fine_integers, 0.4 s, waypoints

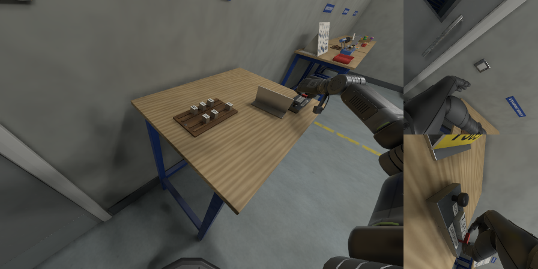R 580 -785 46, 29 -74 -61, 93 37 0, 15, tips 17 26 124, 16 67 126, 7 45 63, -10 43 56, -22 41 51. L 416 146 349, 64 -76 -5, -73 -63 25, 96, tips 15 12 123, 21 -106 124, 4 -106 125, -13 -107 122, -28 -104 102. Base. Camera 203 -37 350, 62 -33 -71, -38 -92 10
58029,-78550,4639,12959,19056,-6474,1522,1671,2563,12447,1647,6707,12553,683,4463,6333,-988,4278,5648,-2172,4129,5141,41628,14646,34888,17743,-5697,14982,9600,1504,1198,12309,2112,-10565,12424,394,-10618,12530,-1257,-10690,12154,-2815,-10438,10221,0,0,0

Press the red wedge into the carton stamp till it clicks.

56621,-78825,6104,12964,19054,-6482,2058,1625,2152,12442,1546,7128,12557,663,4392,7320,-981,4159,6366,-2172,3929,5641,41626,14656,34894,17722,-5679,14984,9600,1503,1195,12310,2112,-10563,12425,394,-10616,12531,-1257,-10692,12153,-2816,-10437,10222,-2,0,-1
